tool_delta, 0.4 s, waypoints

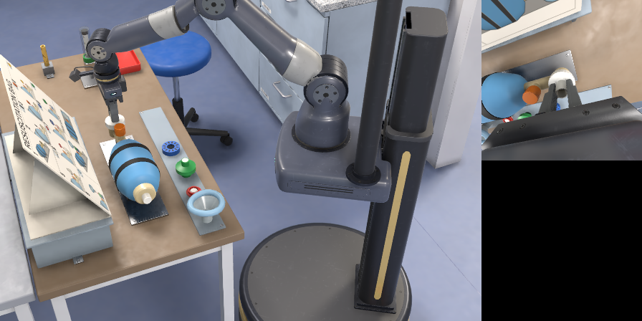R -363 1092 1474, 0 100 -1, -38 1 93, 21. Base. Camera 1214, 0 65 76, 100 1 0

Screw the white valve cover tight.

R499500499500500499515 B500500500
